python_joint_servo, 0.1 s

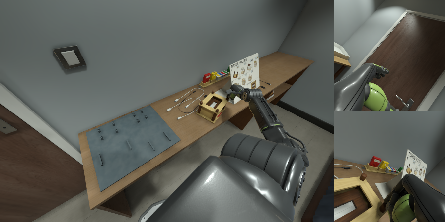R joints -28 50 52 78 47 -38 12, 302 -788 128, 32 -22 -92, 59 -72 37, 0, tips 21 44 81, 17 49 125, 6 43 74, -10 40 67, -22 38 60. L joints -48 11 74 143 108 -25 32, 254 436 388, 90 -44 0, -42 -85 -33, 96, tips 15 12 123, 21 -106 124, 4 -106 125, -13 -107 122, -28 -104 102. Torso joints 421. Base. Head -40 45. Camera 80 -53 633, 54 -45 -71, -64 -77 0
right.servo_j([-0.485, 0.873, 0.911, 1.353, 0.829, -0.662, 0.204])
right.gripper.move(0.000)
right.move_thumb(0.021, 0.044, 0.081)
right.move_index(0.017, 0.049, 0.125)
right.move_middle(0.006, 0.043, 0.074)
right.move_ring(-0.010, 0.040, 0.067)
right.move_little(-0.022, 0.038, 0.060)
left.servo_j([-0.830, 0.196, 1.294, 2.491, 1.881, -0.436, 0.554])
left.gripper.move(0.096)
left.move_thumb(0.015, 0.012, 0.123)
left.move_index(0.021, -0.106, 0.124)
left.move_middle(0.004, -0.106, 0.125)
left.move_ring(-0.013, -0.107, 0.122)
left.move_little(-0.028, -0.104, 0.102)
torso.move(0.421)
base.move(0.000, 0.000, 0.000)
head.move(-0.699, 0.792)

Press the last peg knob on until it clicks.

right.servo_j([-0.498, 0.881, 0.934, 1.369, 0.832, -0.690, 0.210])
right.move_thumb(0.021, 0.044, 0.080)
right.move_index(0.017, 0.049, 0.124)
right.move_middle(0.006, 0.043, 0.075)
right.move_little(-0.022, 0.038, 0.059)
left.servo_j([-0.830, 0.195, 1.293, 2.492, 1.880, -0.435, 0.554])
base.move(0.000, 0.000, -0.001)
head.move(-0.697, 0.792)
